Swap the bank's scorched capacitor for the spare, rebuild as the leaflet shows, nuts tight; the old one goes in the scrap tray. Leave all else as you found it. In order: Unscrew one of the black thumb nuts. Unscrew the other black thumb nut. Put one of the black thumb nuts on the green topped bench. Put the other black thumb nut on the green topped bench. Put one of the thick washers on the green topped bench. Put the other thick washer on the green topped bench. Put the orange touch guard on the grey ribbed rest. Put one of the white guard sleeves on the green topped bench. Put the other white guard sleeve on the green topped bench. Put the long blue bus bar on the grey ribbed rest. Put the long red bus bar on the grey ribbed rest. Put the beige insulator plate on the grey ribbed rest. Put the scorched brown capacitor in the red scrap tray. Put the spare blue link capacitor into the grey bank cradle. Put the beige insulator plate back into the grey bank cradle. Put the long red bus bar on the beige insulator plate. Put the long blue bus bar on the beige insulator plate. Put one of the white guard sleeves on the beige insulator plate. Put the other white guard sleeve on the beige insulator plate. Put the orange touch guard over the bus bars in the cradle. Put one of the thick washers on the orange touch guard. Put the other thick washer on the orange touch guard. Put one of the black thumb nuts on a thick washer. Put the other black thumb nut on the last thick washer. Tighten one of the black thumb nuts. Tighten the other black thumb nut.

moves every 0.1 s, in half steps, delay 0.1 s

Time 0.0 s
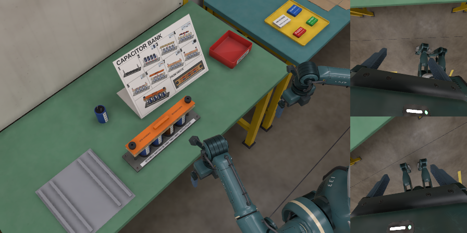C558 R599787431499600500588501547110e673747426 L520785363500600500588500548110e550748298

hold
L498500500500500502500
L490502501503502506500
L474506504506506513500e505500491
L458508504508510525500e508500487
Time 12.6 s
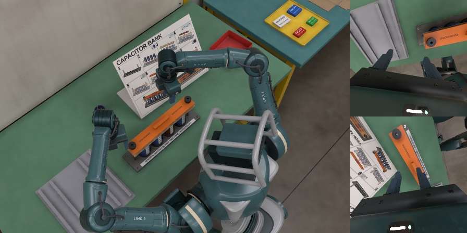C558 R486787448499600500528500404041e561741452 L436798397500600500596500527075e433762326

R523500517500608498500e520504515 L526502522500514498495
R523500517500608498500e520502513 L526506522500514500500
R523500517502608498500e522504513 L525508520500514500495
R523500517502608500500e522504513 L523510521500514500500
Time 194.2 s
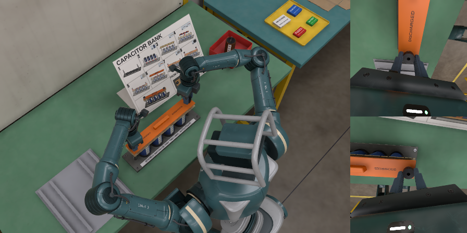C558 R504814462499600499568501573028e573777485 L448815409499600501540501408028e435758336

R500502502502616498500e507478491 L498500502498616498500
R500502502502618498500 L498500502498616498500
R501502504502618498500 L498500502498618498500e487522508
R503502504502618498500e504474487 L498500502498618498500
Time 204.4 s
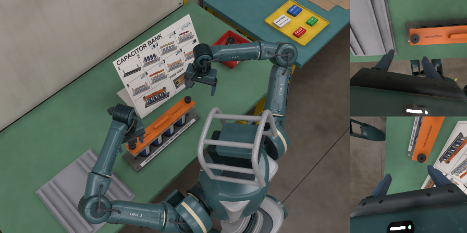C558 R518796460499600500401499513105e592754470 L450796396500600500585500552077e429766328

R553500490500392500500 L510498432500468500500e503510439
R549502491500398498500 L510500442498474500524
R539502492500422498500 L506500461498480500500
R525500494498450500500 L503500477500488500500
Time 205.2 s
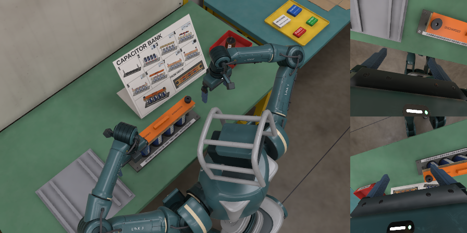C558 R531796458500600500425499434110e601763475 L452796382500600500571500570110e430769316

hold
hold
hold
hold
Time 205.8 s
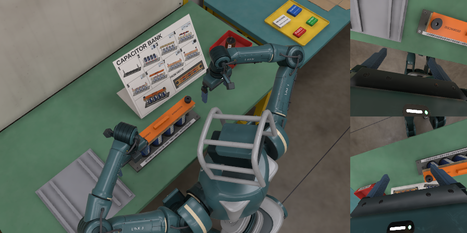C558 R531796458500600500425500434110e601763475 L452796382500600500572500570110e430769316

done
